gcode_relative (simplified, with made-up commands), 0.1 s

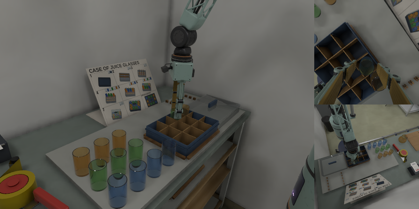R 677 26 947, 0 0 -100, 71 -71 0, 76. Camera 202 780 1363, 57 -72 -40, -77 -64 5

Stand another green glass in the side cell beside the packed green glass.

G91 G1 X0.0 Y0.0 Z3.9
